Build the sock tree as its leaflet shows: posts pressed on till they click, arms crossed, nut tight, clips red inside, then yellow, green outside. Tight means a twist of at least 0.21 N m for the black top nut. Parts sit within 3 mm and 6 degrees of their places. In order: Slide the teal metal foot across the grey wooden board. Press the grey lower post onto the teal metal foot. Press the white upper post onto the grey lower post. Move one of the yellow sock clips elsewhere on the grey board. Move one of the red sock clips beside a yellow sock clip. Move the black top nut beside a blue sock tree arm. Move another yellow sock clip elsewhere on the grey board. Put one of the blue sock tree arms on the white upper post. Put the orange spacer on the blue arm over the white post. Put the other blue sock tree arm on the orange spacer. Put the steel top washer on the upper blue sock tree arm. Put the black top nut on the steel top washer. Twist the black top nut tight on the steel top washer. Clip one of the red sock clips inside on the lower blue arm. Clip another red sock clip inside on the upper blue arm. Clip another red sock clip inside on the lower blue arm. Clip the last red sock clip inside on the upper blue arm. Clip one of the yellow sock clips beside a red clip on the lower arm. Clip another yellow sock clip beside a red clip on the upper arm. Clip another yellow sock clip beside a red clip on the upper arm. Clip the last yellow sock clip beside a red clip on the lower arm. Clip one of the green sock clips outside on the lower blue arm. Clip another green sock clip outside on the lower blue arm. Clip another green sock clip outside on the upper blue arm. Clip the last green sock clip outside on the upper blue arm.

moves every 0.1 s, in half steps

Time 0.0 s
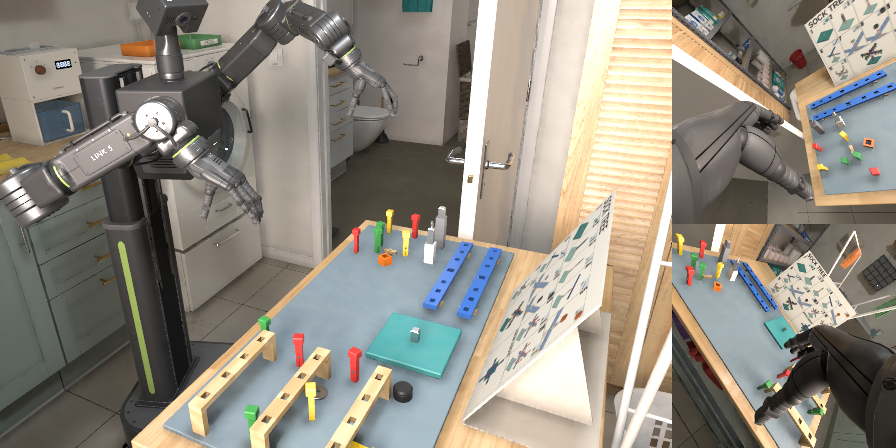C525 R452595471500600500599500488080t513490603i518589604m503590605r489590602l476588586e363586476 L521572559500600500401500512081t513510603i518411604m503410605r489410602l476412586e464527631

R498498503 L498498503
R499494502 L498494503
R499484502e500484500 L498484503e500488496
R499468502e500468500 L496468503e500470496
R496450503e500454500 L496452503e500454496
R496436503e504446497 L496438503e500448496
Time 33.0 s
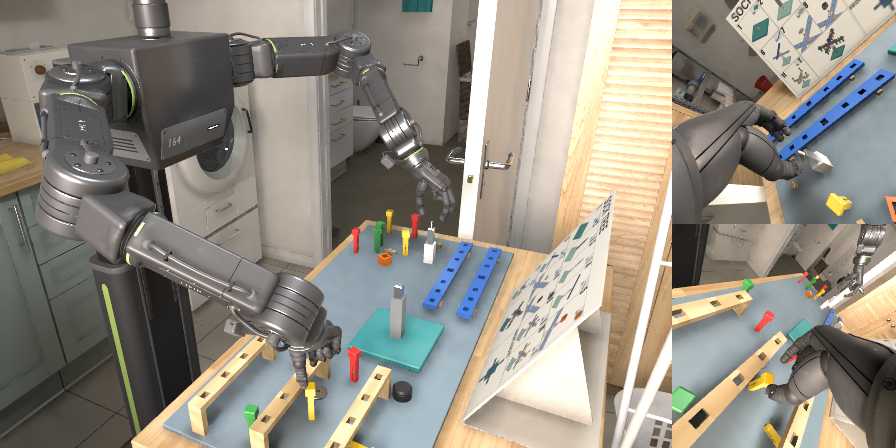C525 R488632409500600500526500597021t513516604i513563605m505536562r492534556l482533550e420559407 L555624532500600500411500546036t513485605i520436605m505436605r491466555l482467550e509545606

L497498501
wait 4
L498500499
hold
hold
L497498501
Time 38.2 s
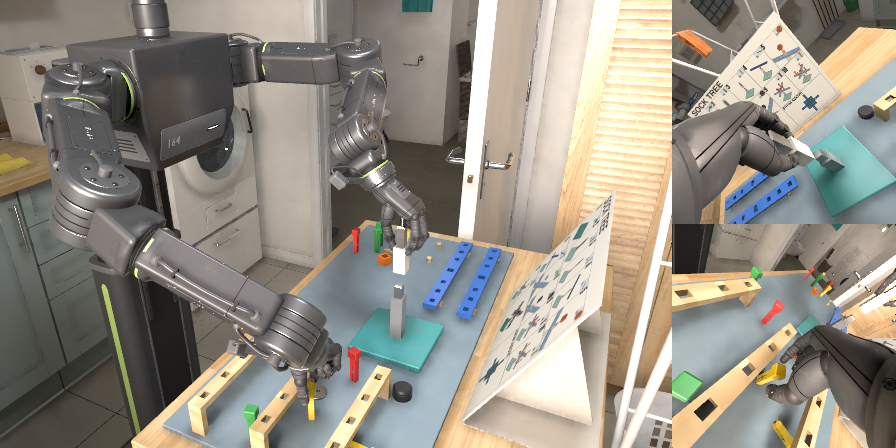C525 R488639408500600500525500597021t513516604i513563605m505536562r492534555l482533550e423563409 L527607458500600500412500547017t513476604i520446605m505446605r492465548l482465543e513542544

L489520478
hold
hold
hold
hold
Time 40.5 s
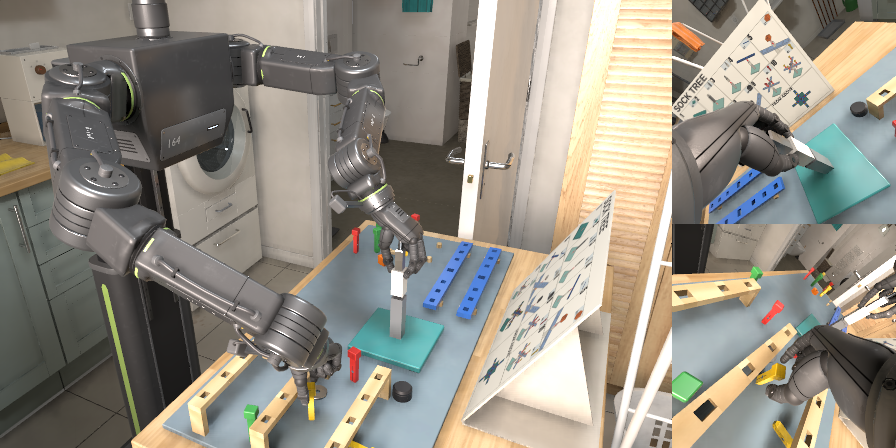C525 R488639408500600500525500597021t513516604i513563605m505536562r492534555l482533550e423563409 L527617456499600499411500547017t513476604i520446605m505446605r492465548l482465543e511550541

hold
hold
hold
Lt503473489i498513495m499513494r500499500
Lt505465483i497518493m499517492
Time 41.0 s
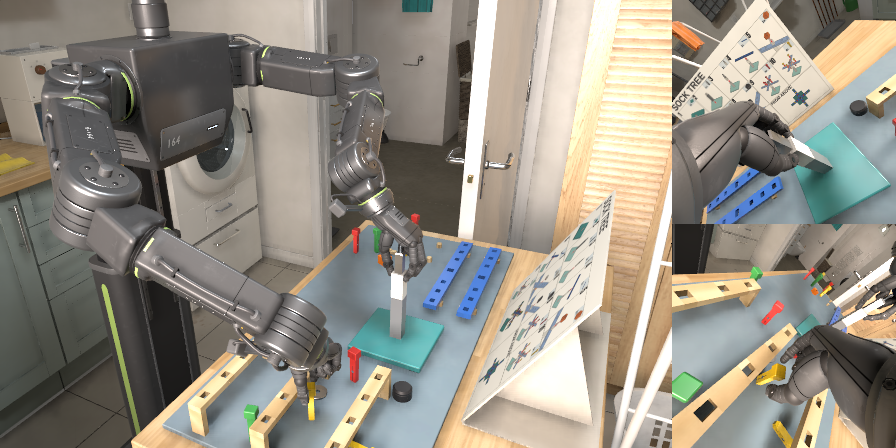C525 R488639408500600500525500597021t513516604i513563605m505536562r492534556l482533550e423563409 L527618456499600499411500546016t513475604i520446605m505446605r492465548l482465543e511550540

Lt505465482
L498502503t505465482i497519493m499518492r500499499
hold
Li498520492m500518491
hold
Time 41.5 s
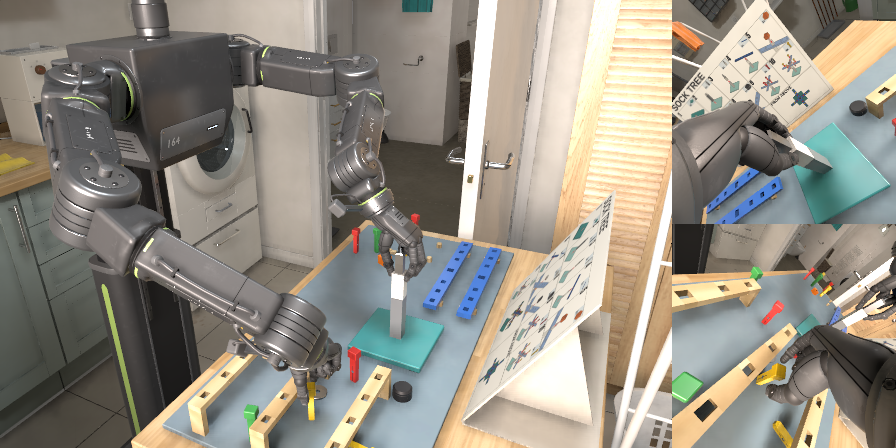C525 R488639408500600500525500597021t513516604i513563605m505536562r492534555l482533550e423563409 L527618456499600499411500547016t513475604i518446605m506447605r492464547l482465543e511550540

L500504504
hold
hold
L498502503502506501500e499496497
L498502503500508500500e501494503
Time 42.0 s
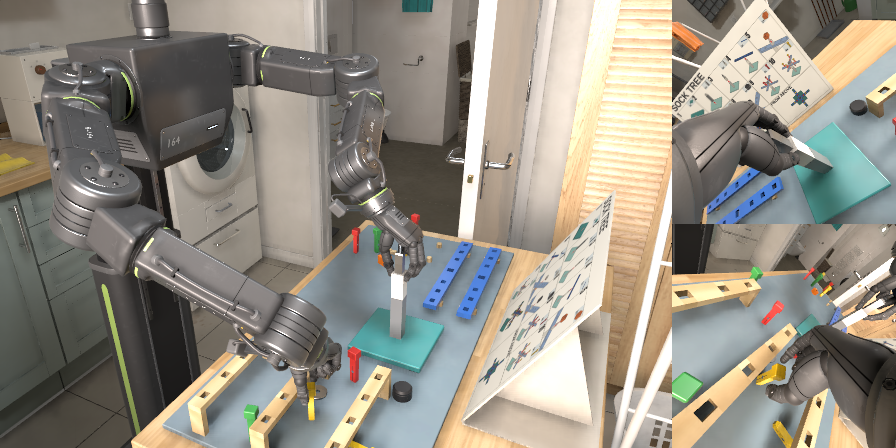C525 R488639408500600500525500597021t513516604i513563605m505536562r492534555l482533550e423563409 L527618456499600499412500548016t514475604i519447605m508447605r492464547l482465543e511550540

L498506503500508500500
L498510503
L498516503
L498520503t503465482i499518493
hold
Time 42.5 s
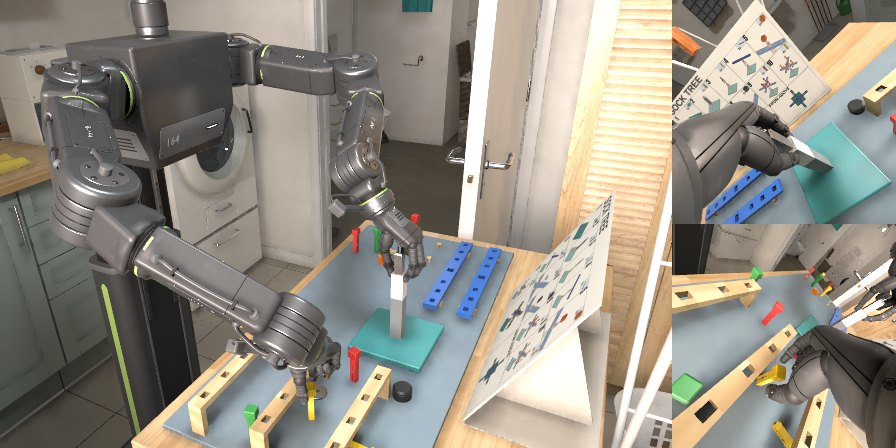C525 R488639408500600500525500597021t513516604i513563605m505536562r492534555l482533550e423563409 L527619456500600499413500550016t514475604i520447605m508447605r492464547l482465543e511550541

hold
L497510501
L497504501
L497496501
L496492503
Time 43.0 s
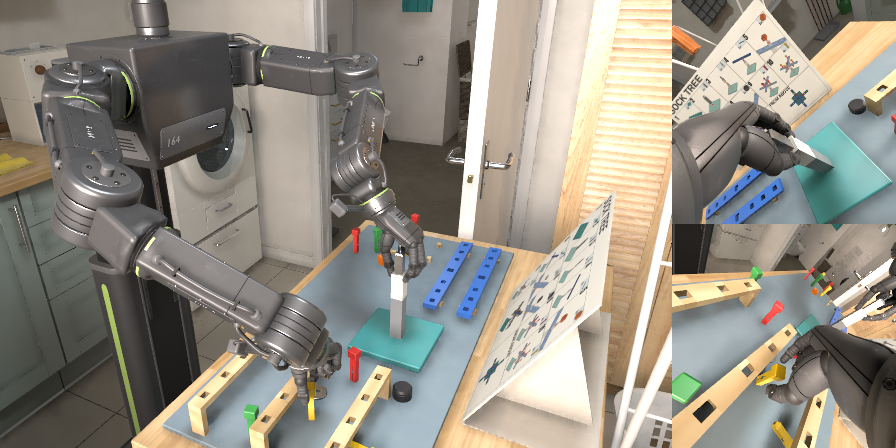C525 R488639408500600500525500597021t513516604i513563605m505536562r492534555l482533550e423563409 L527619456499600499413500550016t515475604i522447605m509447604r492464547l482465543e511550541

L495492502
hold
hold
Rt500503500i500497500 L495492502t502471488i496514495m496513494
R498500503t500505500i500495500 L496490500t500490497i498505498m498505498
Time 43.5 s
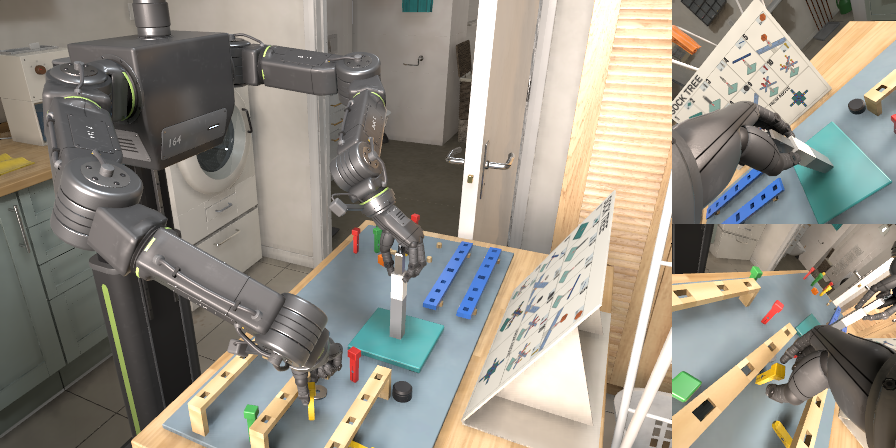C525 R488639408500600500525500597020t513516604i513562605m505536562r492534556l482533550e423563409 L527619456499600499413500550016t515475604i522447605m508447605r492464547l482465543e511550541

R498500503t500505500i500495500 L497488501t500501500i501500500m501500500
Rt500504500i500495500 L497482501t500501500i501499500m501499500
Rt500504500i500495500 L496464503t500502500i501499500m501499500
Rt500504500i500495500 L498446503i500498499m501498499
Rt500504500i500494500e507502504 L498428503t500505499i500495499m501495499r500501501l500500501e503458506
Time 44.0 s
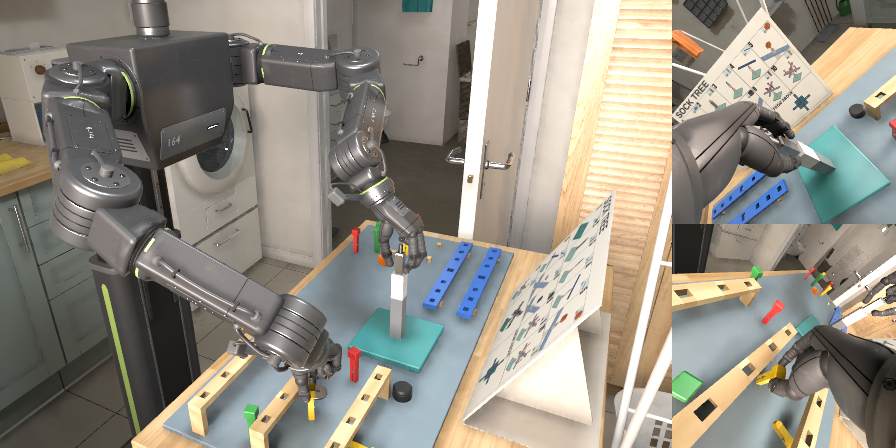C525 R488639408500600500525500597009t513523604i513555606m505536562r492534556l482533550e423563409 L527614456499600499413500550021t514478605i523445605m509445605r492464547l482465543e512547542

R498494503t500504500i500494500 L498416503t499506500i498494500m499494500l500501503
R498472503t500501499i500497499 L501400503t499504500m498496501r500502505
R498446503t500506498i501493497m500500499r500500499l500500499 L498392503m497498500r500501504l501502504
R498414512t501511497i502490496m500500497r500500497l501500498 L498398503t499500500i499500500m498499500
R498396529t501513496i502489496e471442477 L498416503r500500502l501501503e497456501
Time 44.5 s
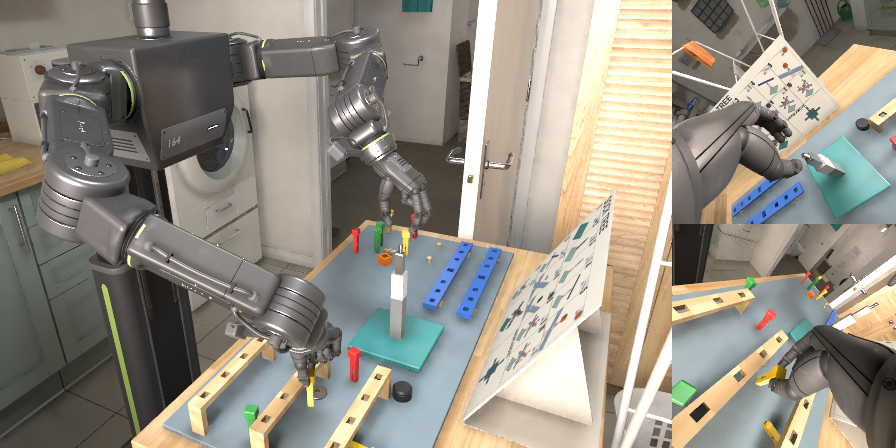C525 R488630409500600500525500597006t513525604i513551605m505536561r492534554l482533549e420559407 L527593456499600499413500550032t513483604i521439605m506439605r492466552l482467548e512537544

R494406563m500500497l501500498e471442479 L498448503m499500500
R491428598m500500497r500500498l500500498 L498474503r500500502
R488448624t500511497r500500498l500500498 Ll500500501
R487456635m500500497r500500498l500500498 Lr500500502
R490470637e503480499
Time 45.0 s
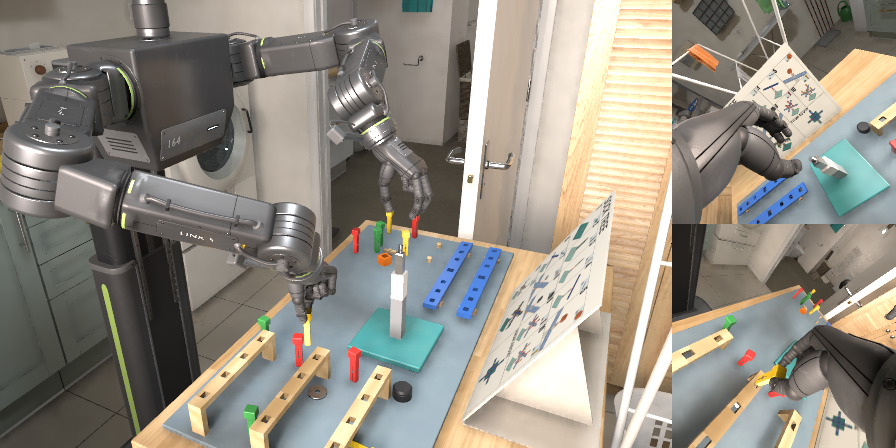C525 R486617429500600499525501597006t513525604i513551605m505536556r492533551l482533546e414549403 L527588456499600499413500550031t513483604i520439605m505439605r492466554l482468550e512533544

R494490634m500500497r500500498l500501498e516486504
R503526625
R512560614
R519582605t501511497m500501498r500501498l500501499
R522590597
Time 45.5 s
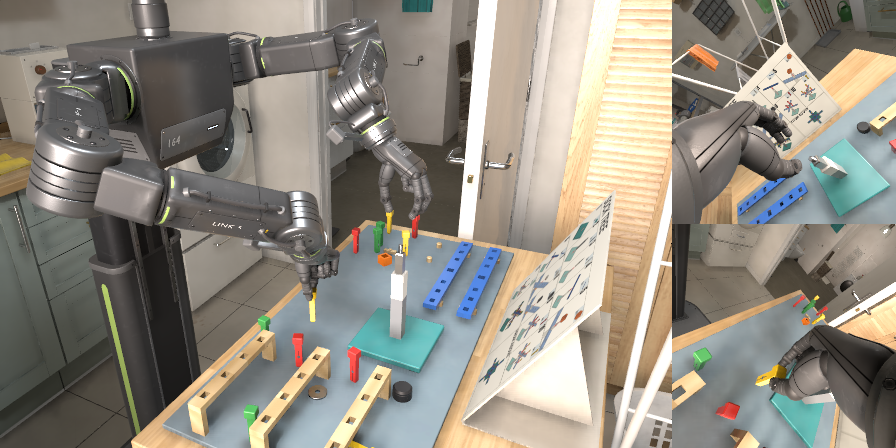C525 R488623451500600499525501597006t513525604i513551605m505537554r492534549l482534544e420550406 L527588456499600499413500550031t513483604i520439605m505439605r492466555l482468550e512533544

R518580583e561544534
R513564567e550534530
R508538543501498498500r499501499l500500499
L498498503
R500506509
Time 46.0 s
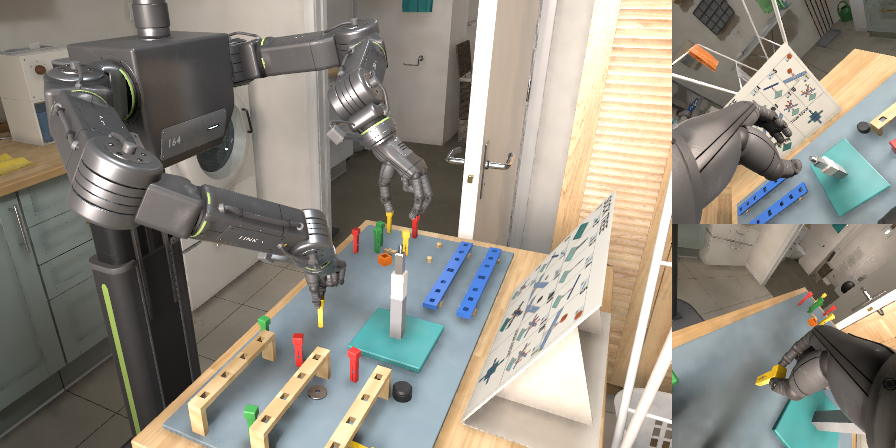C525 R491635463500600500524500597006t513525604i513551605m505537553r491535547l482535543e429557411 L527588456499600499413500550031t513483604i520439605m505439605r492466555l482468550e512533544

hold
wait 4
R501498503
hold
hold
hold
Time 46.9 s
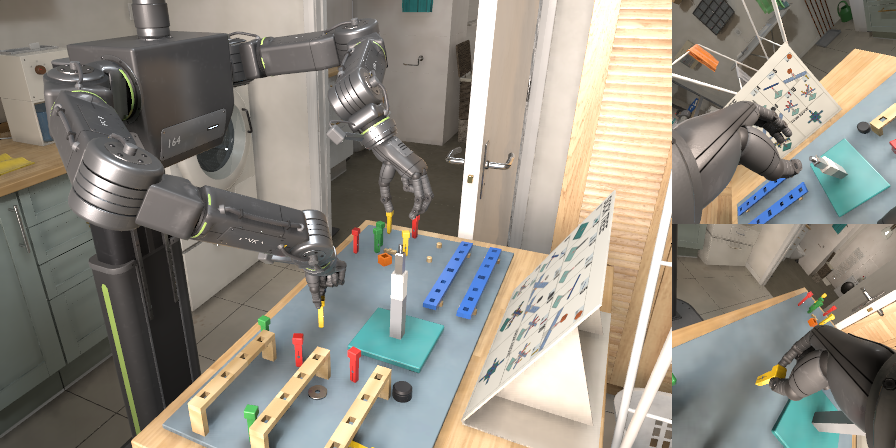C525 R491636463500600500524500597006t513525604i513551605m505537553r491535547l482535543e429557411 L527588456499600499413500550031t513483604i520439605m505439605r492466555l482468550e512533544

R499508506497502501500
R498516508496502500500
R496522507
R497520505
hold
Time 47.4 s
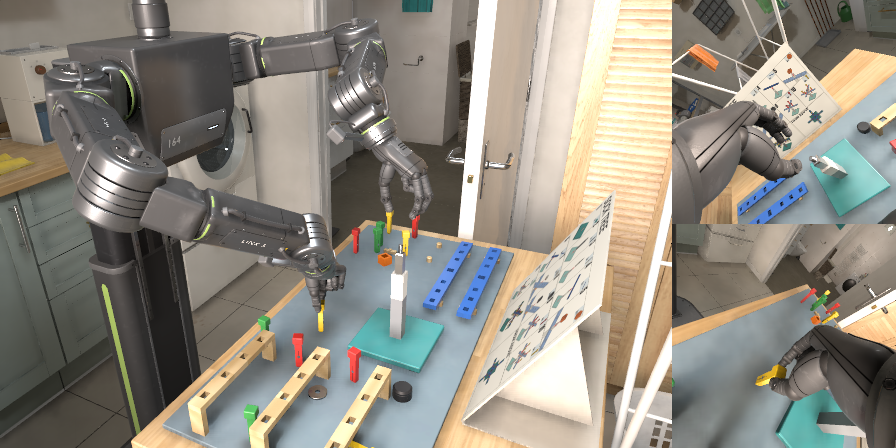C525 R491639464500600498525502597006t513525604i513551605m505537553r491535547l482535543e430558412 L527588456499600499413500550031t513483604i520439605m505439605r492466555l482468550e512533544

R499506502
hold
hold
Rt501508498i501492498r500501500
Rt500503499i500497499
Rt500499500i500501500r500499500
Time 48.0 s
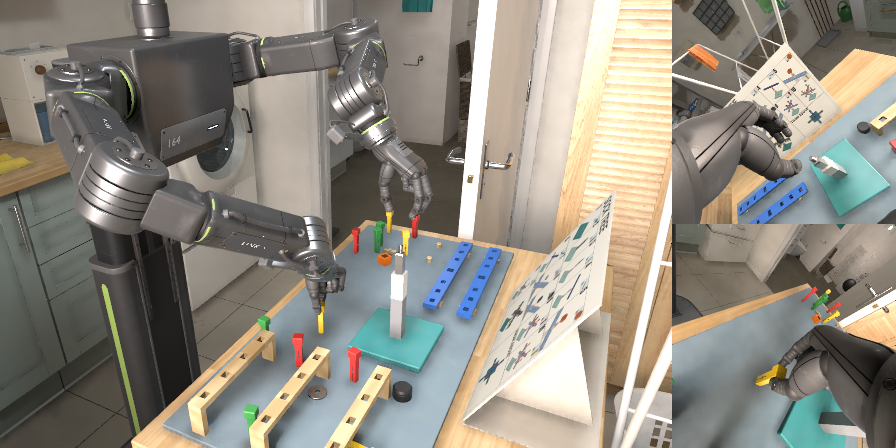C525 R491640464500600498525502597007t513525604i513552605m505537553r491536547l482535543e431559412 L527588456499600499413500550031t513483604i520439605m505439605r492466555l482468550e512533544

Ri500501500r500499500
Rt500498500i500502500
Rt500497500i500502500
Rt500494500i500506500m500500501r500500501l500500501
Ri500507500m500499505r500500503l500499503
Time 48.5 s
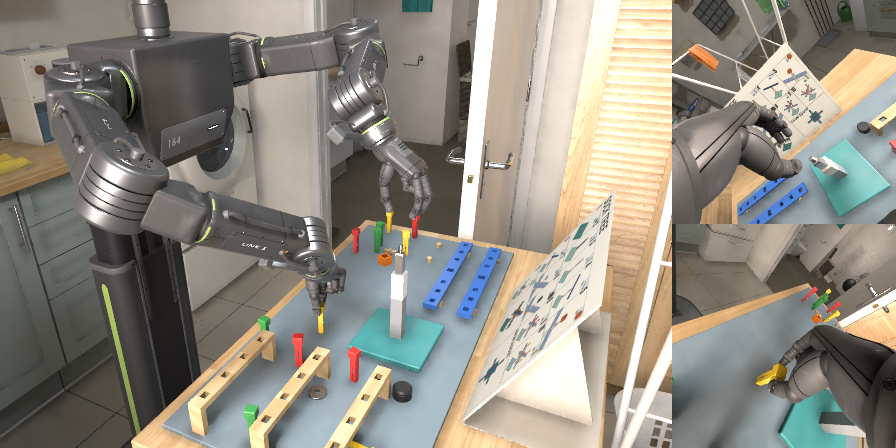C525 R491640464500600498525502597013t513521604i513556605m505537553r491535547l482535543e431559412 L527588456499600499413500550031t513483604i520439605m505439605r492466555l482468550e512533544

Rm500500506r500501504
Rm500500505r500499505l501499504
Rm500500505r500499503
Rr500500502l500500503
Rm500500503r500500502
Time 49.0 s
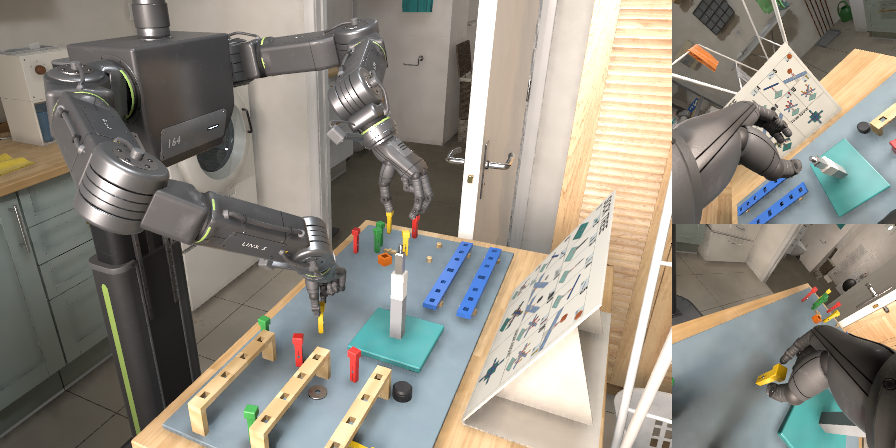C525 R491640464500600498525502597018t513518604i513561605m505537560r492534553l482533547e431559412 L527588456499600499413500550031t513483604i520439605m505439605r492466555l482468550e512533544

hold
Rr500500502
Rl501500501
R499494502r500500501
R499476502500504500500
R499458502500510500500l500499501
R499450502500522500500e489460487
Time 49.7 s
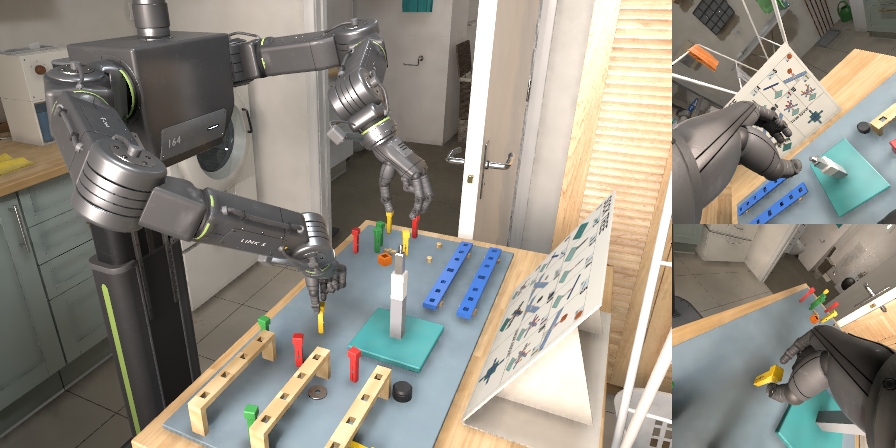C525 R491637464500600498527502596019t513518604i513561605m505537562r492534555l482533550e430557411 L527588456499600499413500550031t513483604i520439605m505439605r492466555l482468550e512533544

R497454501500534500500e489454487
R500466496500542500500e486456488
R504476489500548500500e491458491
R507486483501548498500
R509490480501548498500e496468495
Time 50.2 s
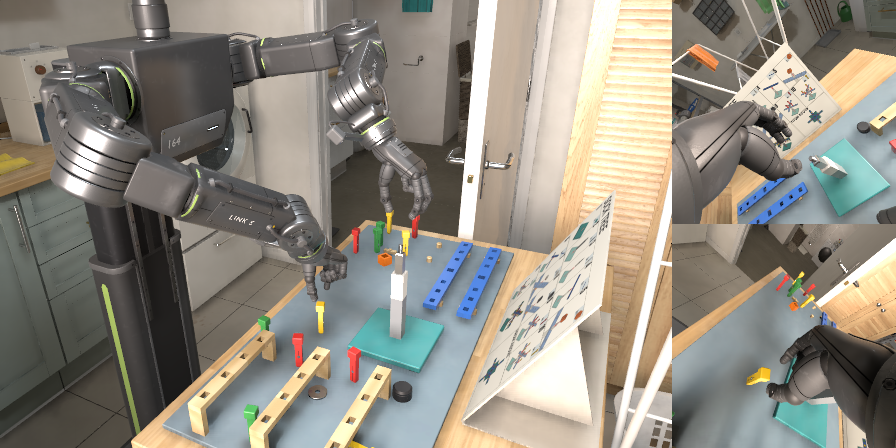C525 R492631462500600498553502585019t513518604i513561605m505537562r492534555l482533550e427548409 L527588456499600499413500550031t513483604i520439605m505439605r492466555l482468550e512533544

R510492478500548500500e493476496 Le501502498
R509494475500548500500e490488494
R510498474500548500500e483504493 Le500500496
R510500474501548498500
R510500474500548500500
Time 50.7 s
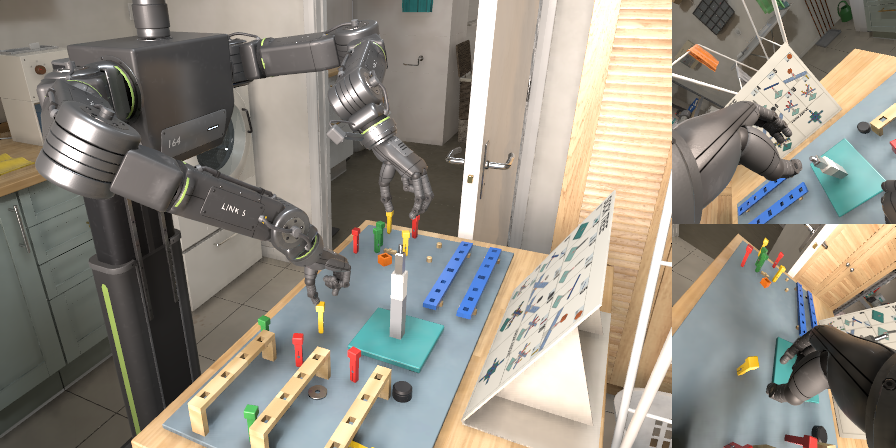C525 R494630456499600499578501562019t513518604i513561605m505537562r492534555l482533550e424545407 L527588456499600499413500550031t513483604i520439605m505439605r492466555l482468550e512533544

R511500472501550498500
R514500471501550498500
R512500470499550497500
R512500470498548499500
R513502468498550499500
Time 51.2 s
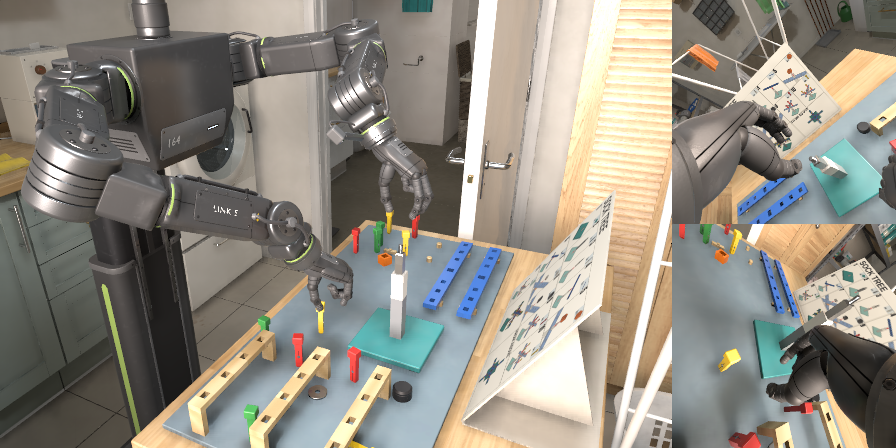C525 R497630450499600499595501532019t513518604i513561605m505537562r492534555l482533550e419552405 L527588456499600499413500550031t513483604i520439605m505439605r492466555l482468550e512533544

R515502469501550498500
R513502468501550498500
R512502470499548497500e503518504
R512502470498548499500e506518506
R512502470498548499500e512514507
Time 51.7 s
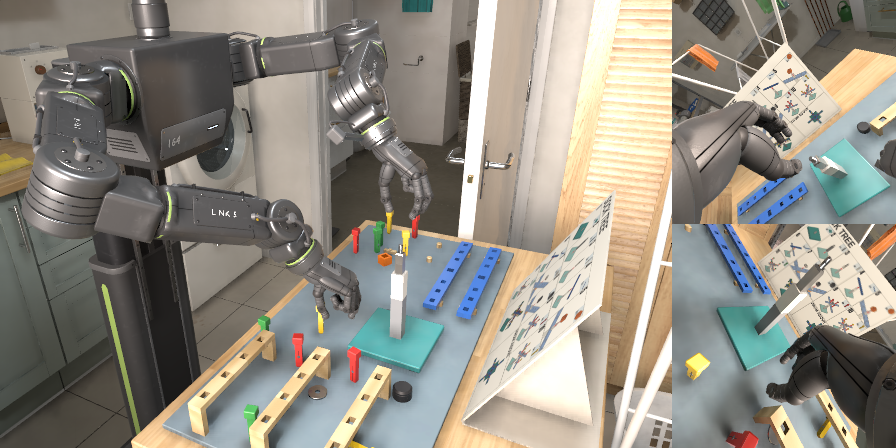C525 R500631443500600500600500497019t513518604i513561605m505537562r492534555l482533550e418557406 L527588456499600499413500550031t513483604i520439605m505439605r492466555l482468550e512533544

R512502470500548500500e511520509
R514502471498548499500e516514509
R512502470498548499500e517514510
R513502468499548497500e521514512
R513502468501548498500e521514512
